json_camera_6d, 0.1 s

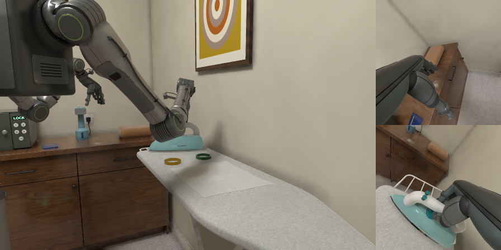R -54 20 1311, 1 99 14, -25 -13 96, 6, tips 19 44 146, 25 69 149, 6 65 148, -14 70 144, -32 77 130. L -559 -135 1506, 1 99 15, -36 14 -92, 114, tips 18 13 147, 25 -124 148, 5 -124 149, -15 -125 145, -33 -123 122. Camera 1205, -1 -99 -15
{"right": {"position": [-0.054, 0.020, 1.311], "rotation": [-0.968, 0.048, -0.244, -0.249, -0.128, 0.960], "gripper": 0.006, "thumb": [0.019, 0.044, 0.146], "index": [0.025, 0.069, 0.149], "middle": [0.006, 0.065, 0.148], "ring": [-0.014, 0.070, 0.144], "little": [-0.032, 0.077, 0.130]}, "left": {"position": [-0.559, -0.135, 1.506], "rotation": [0.935, 0.041, -0.353, -0.355, 0.140, -0.924], "gripper": 0.114, "thumb": [0.018, 0.013, 0.147], "index": [0.025, -0.124, 0.148], "middle": [0.005, -0.124, 0.149], "ring": [-0.015, -0.125, 0.145], "little": [-0.033, -0.123, 0.122]}}

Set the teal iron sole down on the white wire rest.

{"right": {"position": [-0.055, 0.002, 1.310], "rotation": [-0.969, 0.049, -0.243, -0.247, -0.130, 0.960], "gripper": 0.000, "thumb": [0.021, 0.070, 0.135], "index": [0.024, 0.052, 0.142], "middle": [0.006, 0.060, 0.145], "ring": [-0.015, 0.067, 0.143], "little": [-0.032, 0.075, 0.129]}, "left": {"position": [-0.560, -0.134, 1.506], "rotation": [0.935, 0.040, -0.353, -0.355, 0.141, -0.924], "gripper": 0.114, "thumb": [0.018, 0.013, 0.147], "index": [0.025, -0.124, 0.148], "middle": [0.005, -0.124, 0.149], "ring": [-0.015, -0.125, 0.145], "little": [-0.033, -0.123, 0.122]}}
